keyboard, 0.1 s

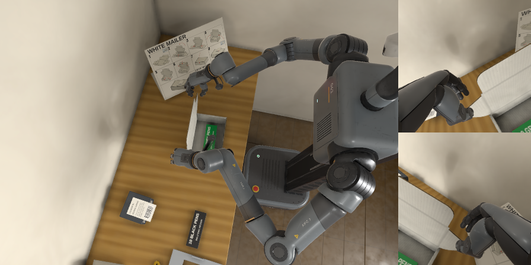R -18 1069 562, -2 98 -17, -99 1 15, 28, tips 16 24 123, 26 69 124, 6 69 124, -15 69 121. L -65 1071 271, 4 98 18, 99 -1 -16, 29, tips 17 -24 124, 26 -69 125, 6 -69 125, -15 -70 121. Base. Camera 1309, -1 94 33, 100 1 0

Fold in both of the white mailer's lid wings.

R> f13 s1 x5 thumb 0 4 0 index 0 -4 0 middle 0 -4 -1 ring 0 -4 0 L> d1 f13 w3 x2 thumb 0 -2 0 index 0 3 0 ring 0 5 0
